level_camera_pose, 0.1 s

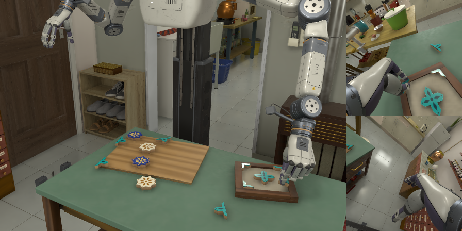R -468 303 1499, 0 100 0, -54 0 -84, 96, tips 15 -12 123, 21 106 124, 4 106 125, -13 107 122, -28 104 102. L 328 572 884, -22 98 3, 10 -1 100, 1, tips 15 -31 124, 17 -50 125, 7 -45 63, -11 -43 56, -22 -42 51. Base. Camera 631, 0 39 92, 100 -1 0
R383576625500600500446500416096t500500500i500500500m500500500r500500500l500500500 L582643471478598503510499600001t500500500i500500500m500500500r500500500l500500500 B500500500

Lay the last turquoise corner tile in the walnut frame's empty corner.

L582643471479598503510499600000t503487496i501505497m500501501r500501500
